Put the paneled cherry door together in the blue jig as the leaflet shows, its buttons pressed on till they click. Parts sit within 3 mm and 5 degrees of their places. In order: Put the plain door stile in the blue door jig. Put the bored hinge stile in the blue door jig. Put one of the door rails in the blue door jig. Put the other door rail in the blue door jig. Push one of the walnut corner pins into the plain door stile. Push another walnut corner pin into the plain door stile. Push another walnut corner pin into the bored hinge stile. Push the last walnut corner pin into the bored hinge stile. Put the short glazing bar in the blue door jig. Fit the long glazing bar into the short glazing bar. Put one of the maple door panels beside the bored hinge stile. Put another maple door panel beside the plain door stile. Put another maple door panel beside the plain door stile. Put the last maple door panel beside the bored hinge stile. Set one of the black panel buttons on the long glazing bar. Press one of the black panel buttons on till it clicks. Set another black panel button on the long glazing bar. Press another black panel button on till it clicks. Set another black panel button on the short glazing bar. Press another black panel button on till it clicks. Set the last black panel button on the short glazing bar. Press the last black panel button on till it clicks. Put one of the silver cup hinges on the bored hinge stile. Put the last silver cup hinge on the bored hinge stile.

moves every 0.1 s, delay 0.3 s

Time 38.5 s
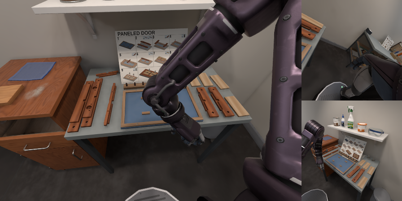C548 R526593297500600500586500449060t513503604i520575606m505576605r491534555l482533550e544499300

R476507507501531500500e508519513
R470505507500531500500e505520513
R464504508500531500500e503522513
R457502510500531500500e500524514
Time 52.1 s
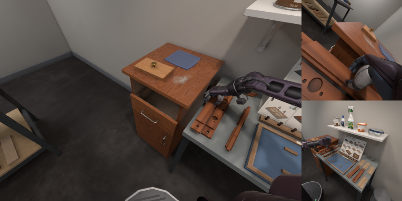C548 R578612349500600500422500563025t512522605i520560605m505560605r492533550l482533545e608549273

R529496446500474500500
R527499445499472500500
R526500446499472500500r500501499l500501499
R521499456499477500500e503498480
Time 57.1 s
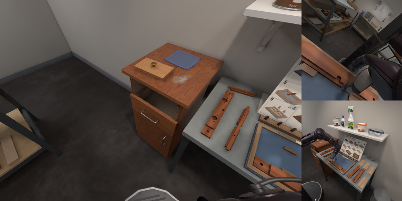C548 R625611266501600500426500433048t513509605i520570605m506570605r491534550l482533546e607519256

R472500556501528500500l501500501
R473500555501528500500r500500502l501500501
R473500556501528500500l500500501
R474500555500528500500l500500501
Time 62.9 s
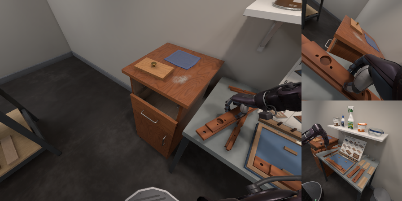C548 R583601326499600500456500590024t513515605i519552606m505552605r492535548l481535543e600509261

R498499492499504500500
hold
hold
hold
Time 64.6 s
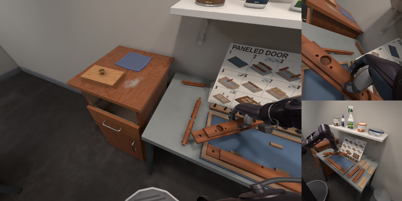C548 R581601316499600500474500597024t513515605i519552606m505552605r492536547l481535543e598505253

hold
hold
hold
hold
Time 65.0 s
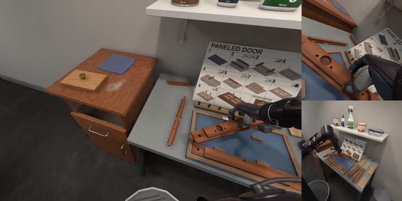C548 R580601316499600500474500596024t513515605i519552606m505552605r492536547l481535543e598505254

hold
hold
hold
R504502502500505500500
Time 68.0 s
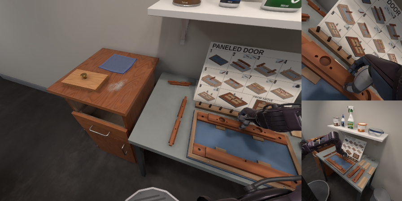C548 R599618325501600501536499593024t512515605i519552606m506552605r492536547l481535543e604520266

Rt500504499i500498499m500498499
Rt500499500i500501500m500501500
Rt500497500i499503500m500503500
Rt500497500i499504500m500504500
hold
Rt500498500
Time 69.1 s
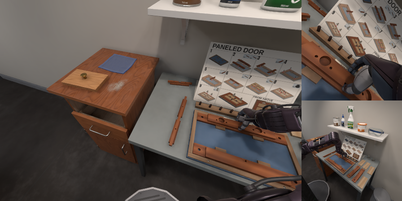C548 R599618325501600501536499593034t512510605i519556605m506557605r492536547l481535543e604520266

R524484479499520502500t500498500r500499504l500499503
R532491472499527501500t501502500l501499505
R535496469500530500500r500500502
R535499469500530500500l501499503e498494492
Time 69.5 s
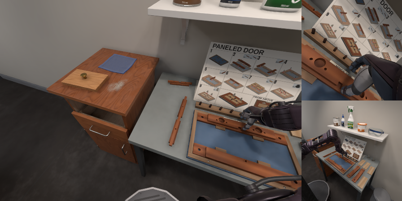C548 R603611321500600501548500588051t512505605i520569606m506569605r492534550l482533545e602513262

R535500469500530500500t500501500r500500502e497494496
R536500468499531499500r500500502l500500501
R535500469499530499500l500500501
R535499469499530499500r500500502
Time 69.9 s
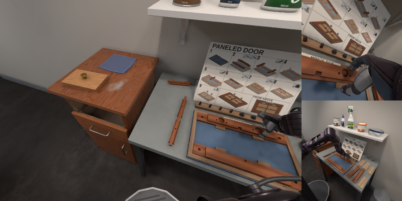C548 R617610309499600501579500562050t513508605i520570605m506571605r492534553l482533549e601509259

R535499469500530500500
R535499469500530500500
R535500469500530500500e498500510
R535500469499530499500
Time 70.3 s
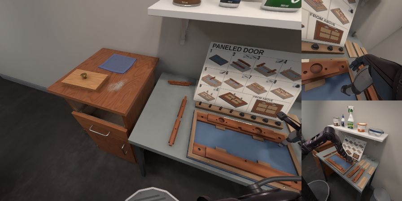C548 R631610297500600501597500525050t513508605i520570605m506571605r492534555l482533550e600508258

R534501470499530499500
R530505473499526500500
R525509477500522500500
R516511485500515500500
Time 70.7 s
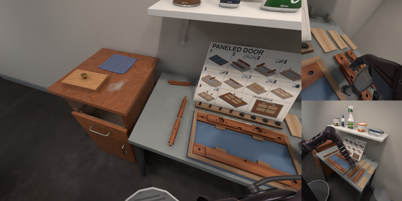C548 R646611284500600501599500484050t513508605i520570605m506571605r492534555l482533550e600509262

R507511492500508499500
R501507498
hold
R499500500
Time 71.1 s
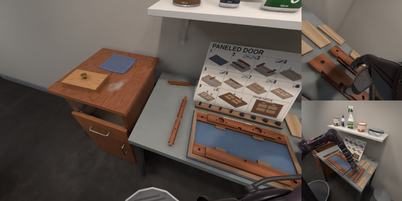C548 R653614278500600501593501463050t513508605i520570605m506571605r492534555l482533550e602513263

hold
hold
R500505501
R500511501
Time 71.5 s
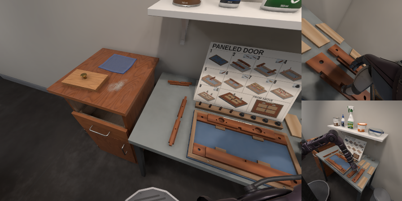C548 R653616278501600501593500462050t513508605i520570605m506571605r492534555l482533550e603515263

R499514500
R499512500
hold
R499502500500500500500
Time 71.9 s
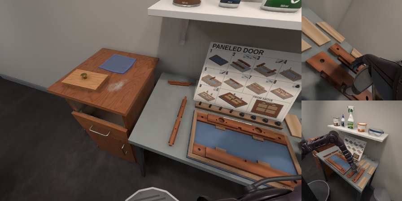C548 R654619278501600501593500462050t513508605i520570605m506571605r492534555l482533550e604518263

hold
Rt500505500i500495500m500495500
hold
Ri500495500m500495500
Rt500504500i500495500m500495500
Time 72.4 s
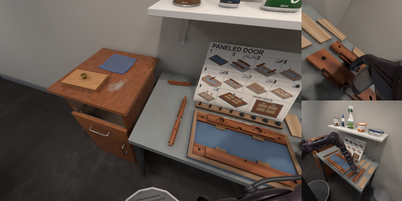C548 R654621278500600501593500462050t513508605i520570605m506571605r492534555l482533550e605519263

Rt500499500i500495500m500495500
Ri500495500m500495500
Ri500494500m500495500
Ri500494500m500495500
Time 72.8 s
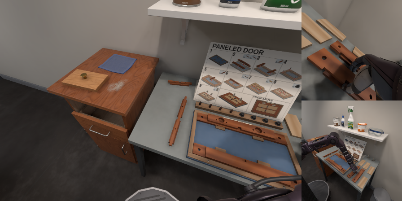C548 R654621278500600501593500462039t513512605i520564606m506565605r492534555l482533550e605519263

Ri500494500m500494500
Ri500499500m500494500
Rt500503500i500498500m500499500
Rt501509499i499496498m499498498
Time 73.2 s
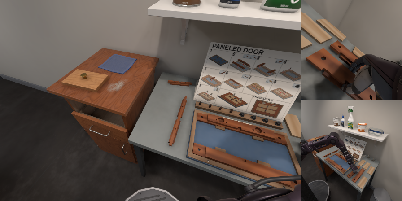C548 R654621278500600501593500462035t513510605i520557606m506558606r492534555l482533550e605519263

Rt501515498i499493498m499495497r500500498l500500498
Rt501515498
Rt501508499i500497499m500498499r500500498l501500498
Rt501508499i500495499m500496499r500500498l501500498
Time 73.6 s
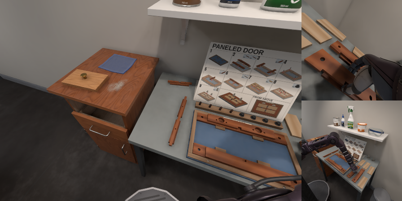C548 R654621278500600501593500462033t512510605i520555606m506556606r492534555l482533550e605519263

Rt501509499i499494499m500495499r500500498
R499498500t501510499i499493499m500494499r500500498l500500498
R499495500t501513498i499492498m500493498r500500498
R499488500t501515498i499491498m500493498r499500498l500501498
R497480501t501517497i499491497m500492497r499500498
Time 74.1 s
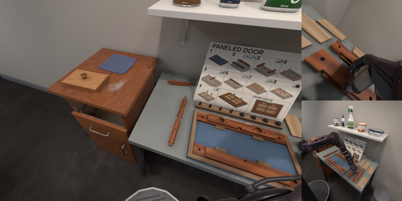C548 R654621278500600501593500462026t513515604i520553605m505553605r492534552l483533547e605519263

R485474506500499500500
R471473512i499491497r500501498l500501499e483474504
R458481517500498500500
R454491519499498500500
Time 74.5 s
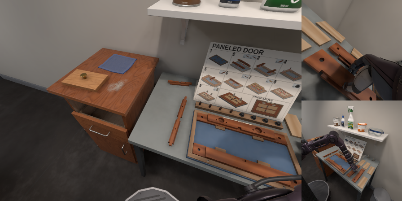C548 R653616278500600501593500462024t513515605i520552605m506552605r491534549l482534545e602513263

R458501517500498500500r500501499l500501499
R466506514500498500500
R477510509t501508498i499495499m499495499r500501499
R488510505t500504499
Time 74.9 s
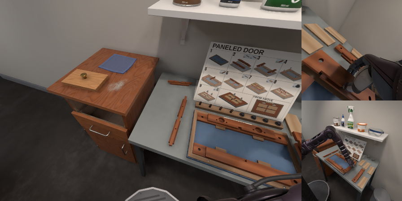C548 R638609285501600500594499465016t513520604i520549604m506549604r492535548l482534544e597507265

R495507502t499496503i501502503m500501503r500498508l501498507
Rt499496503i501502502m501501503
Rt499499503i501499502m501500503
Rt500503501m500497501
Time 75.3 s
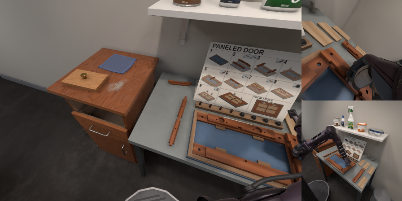C548 R630613288501600500594499466000t514532601i519542603m505543602r492536547l482535543e598509267

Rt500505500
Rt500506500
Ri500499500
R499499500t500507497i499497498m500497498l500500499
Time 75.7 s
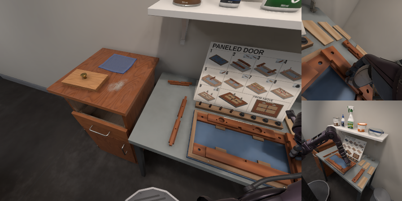C548 R630613288501600501594500466000t513530605i520543606m505543606r492534555l482533550e598509267

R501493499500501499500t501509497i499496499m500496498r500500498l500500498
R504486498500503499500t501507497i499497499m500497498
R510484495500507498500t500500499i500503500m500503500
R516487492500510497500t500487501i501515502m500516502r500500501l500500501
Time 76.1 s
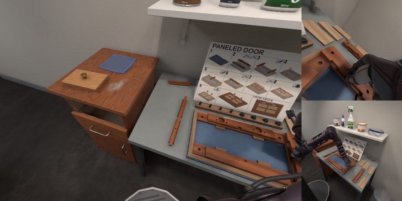C548 R630613288501600501594500466000t513534604i520541605m505541605r492534555l482533549e598509267

R513496493499508497500t500476501i501526501m501523501r500500502
R507505496t500476501i500522500m500524500
R501507499500501499500t500484499i499516498m499516499l500500501
Rm499508499
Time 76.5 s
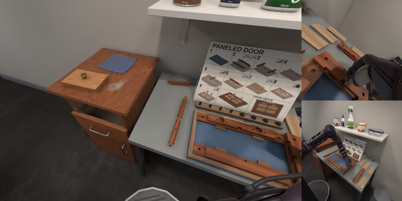C548 R635608286504600500590497457008t513529605i520550607m506550606r492534554l482533549e597506266

R499500500
Ri500501500
hold
R499501500500501501500
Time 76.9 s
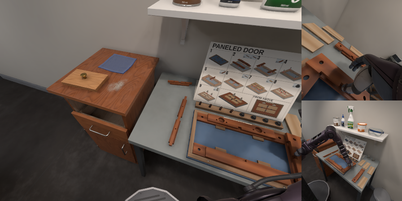C548 R636610285505600500589496455048t513509604i520570605m505570605r492534555l482533550e598508266

R500506500500501503500
R501510500501500504500
R501511500501500504500
R500509499
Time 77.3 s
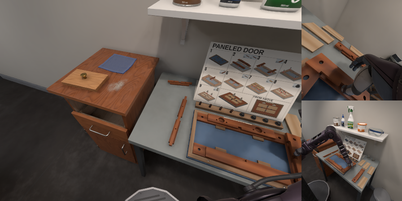C548 R636611285503600500589497455049t513508604i520571605m505570605r492534555l482533550e598509266

R499508499
R499506500
hold
R499501500
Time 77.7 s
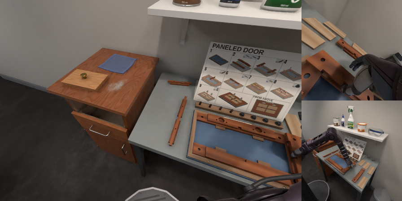C548 R636615285499600501589501455049t513508604i520571605m505570605r492534555l482533550e600512266

Rt500504500i500496500m500497500
Rt500506500i500495500m500495500
R499499500i500495500m500495500
Rt500500501i500495500m500495500
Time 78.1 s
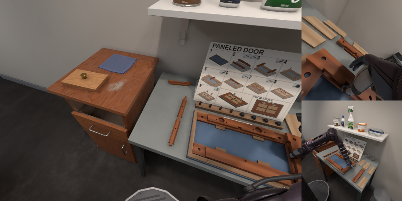C548 R636616285499600501589501455048t513509604i520570605m505570605r492534555l482533550e601513266

Rt500498500i500495500m500495500
Ri500495500m500495500
Rt500499500i500495500m500495500
Ri500495500m500495500
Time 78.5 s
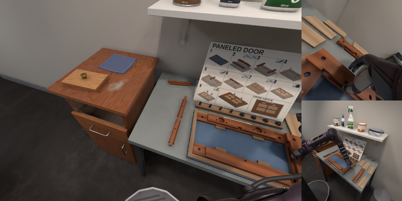C548 R636616285499600501589501455039t513512605i520563605m505563605r492534555l482533550e601513266

Ri500495500m500495500
Ri500495500m500495500
Ri500495500m500495500
Ri500495500m500495500
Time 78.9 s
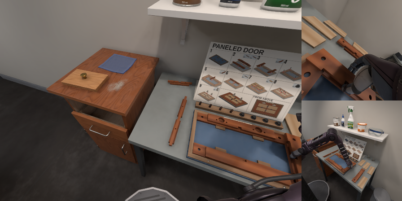C548 R636616285499600501589501455034t513511605i520557605m505557605r492534555l482533550e601513266

Rt500506499i500498499m500499499
Rt501511499i499497499m500498499r500500498l500500498
Rt501508499i499499499m500499499
Rt501507500i499497499m500497499r500500497l501500498
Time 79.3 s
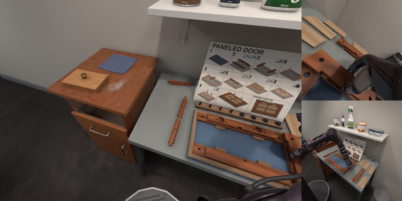C548 R636616285500600501589501455028t512511605i520552605m505553605r492534555l482533550e601513266

Rt501507499i500496498m500496498l501501498
Rt501508499r500500498
Rt501511498i500494499m500494498r500500498l500500498
Rt501512498i499493499r500500498l500500498
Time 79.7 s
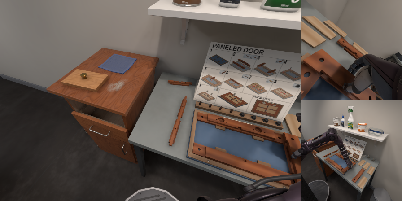C548 R636616285499600501589501455026t512514604i519553605m505554605r492534553l482533548e601513266

R499497500r500500498
R499492500
R499486500m499494498r500501498l500500498
R499482500
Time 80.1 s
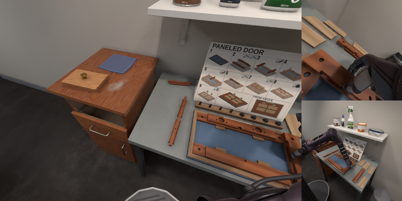C548 R636616285499600501589501455025t513515604i520552605m506553605r492534550l482534545e600512266

R499482500499500500500r500501498
R499484500t501514498i499493498m500493498l500501499e492489501
R497490501499499500500t501515497i499492497m500493497r500501499
R493498503500497500500t501516497
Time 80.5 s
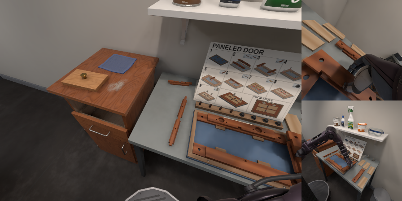C548 R636610285500600501589501455025t513515604i520552605m505553605r492535548l482534543e598508265

R488506505500494500500
R485511507500492500500
R485513506500492500500
R489511505500495500500
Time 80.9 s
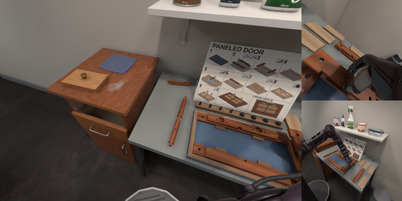C548 R634609286500600500591500458025t513515604i520552605m505552605r492535547l482535543e596506266

R494508502500497500500
hold
R498501500
hold
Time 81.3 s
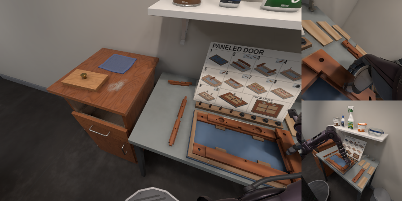C548 R630613288500600500594500466025t513515604i520552605m505552605r492535547l482535543e598509267

hold
R501501498501501502500
R503502497502502504500
R503505498502502503500
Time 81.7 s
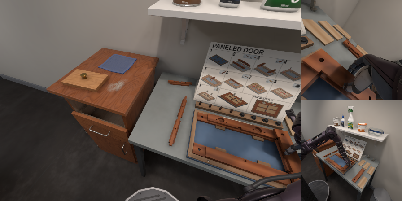C548 R630613288500600500594500466025t512515604i520552605m505552605r492535547l482535543e598509267

R501508499
R499509500
R499508500
hold
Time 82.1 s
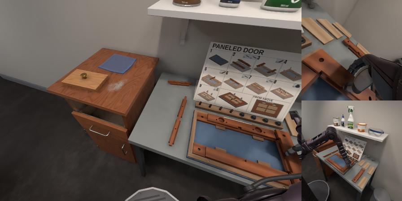C548 R631616287496600502593504464025t513515604i520552605m505552605r492535547l482535543e599511266

hold
hold
R499500500t500508499i499496499m500496499
Rt500499500i500499500m500499500
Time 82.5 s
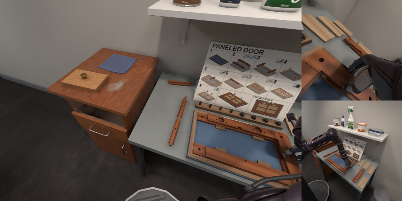C548 R631618287496600502593504464027t512513604i520552605m506553605r492535547l482535543e601513266

Rt500498500i500502500m500502500
Rt500496500i500504500m500504500
hold
Rt500498500
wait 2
R499494500
R499485500
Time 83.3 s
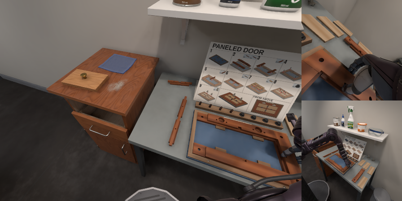C548 R631618287496600502593504464033t512510604i520556605m506556605r492535547l482535543e601513266

R510480496499500499500t500492500i500514500m500514500r500498502l500499501
R528482488498500497500t500495500r500499505l500498505
R544489481498500496500t500499500l500499503e500498496
R553495477i500504500r500500503l500499502e506506495
R555498476500499499500r500500502l500500501e510512493
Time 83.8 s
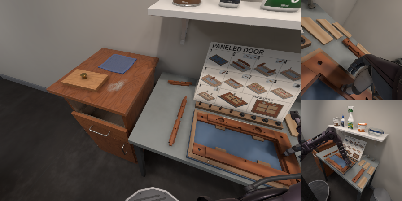C548 R634613286497600501593503464044t512506605i520563606m506563606r492534548l482534543e599508265

R554499476
R550501478r500500502l501500501
R542506482500499499500r500500503l501500503
R530510487r500500502l501499502
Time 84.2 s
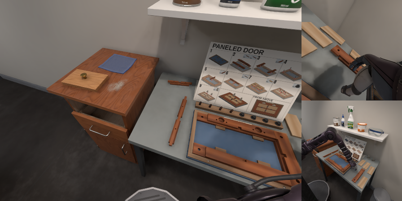C548 R654611278499600500594501465050t512507605i520570605m506570605r492534553l482533547e601512262

R517512493l500500501
R506510497l500500501
hold
hold
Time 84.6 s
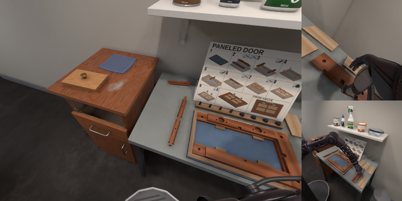C548 R669614271499600500594501466050t512507605i520570605m506570605r492534555l482533549e606520259

hold
hold
hold
R499505500
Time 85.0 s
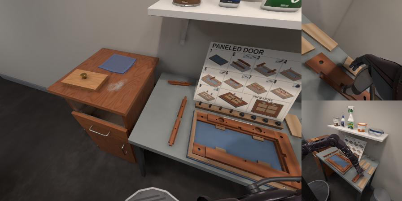C548 R671616271500600500594500466050t512507605i520570605m506570605r492534555l482533550e607521259

R499511500
R499514500
R499512500t500505500i500495500m500495500
hold
R499502501t500505500i500495500m500495500
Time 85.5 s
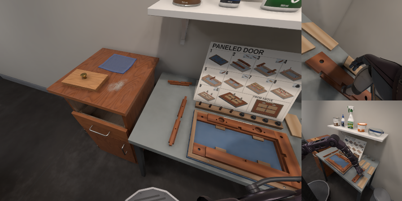C548 R671618271500600500594500466050t512507605i520570605m506570605r492534555l482533550e608524260

Rt500499500i500495500m500495500
Ri500495500m500495500
Ri500495500m500495500
Ri500494500m500495500
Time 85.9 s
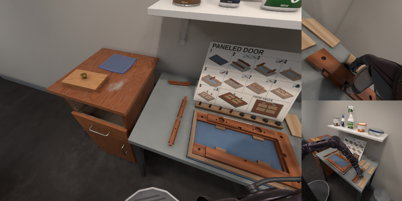C548 R671621271500600500594500466041t512511605i520565605m506565605r492534555l482533550e608525260

R498499500i500494500m500495500
Ri500494500m500495500
Ri500494500m500495500
Ri500498500m500495500
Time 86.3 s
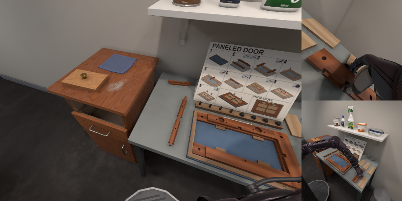C548 R671621271500600500594500466036t512510605i520558606m506559605r492534555l482533550e608525260

Rt501501500m500494500
Rt501505500i499497499m500499499
Rt501512499i499494498m499497498r500500499l500500499
Rt501517498i499492498m499495497r500500497l500500498
